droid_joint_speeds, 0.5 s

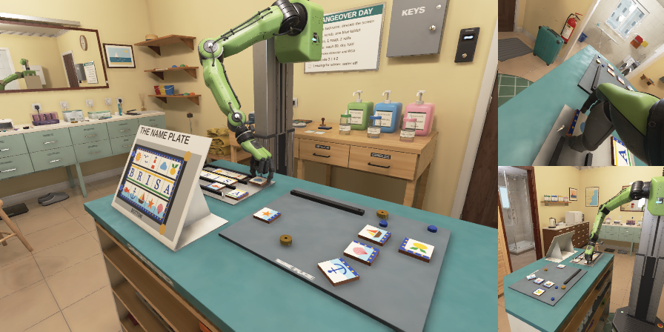R joints -52 56 88 1 54, 197 -474 30, 0 -4 -100, 100 3 0, 33, tips 15 13 124, 15 79 125, 6 44 63, -10 42 56. Torso joints 933. Base. Camera 770 -1142 367, -65 69 -32, 73 68 -3

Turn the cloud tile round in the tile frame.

[0.06, -0.09, -0.01, -0.08, -0.14, 0.81, 0.000, 0.000, 0.000, 0.000, 0.000, 0.000, 0.000, 0.000, 0.000, 0.000, 0.000, 0.000, 0.000, 0.000, 0.000, 0.000]
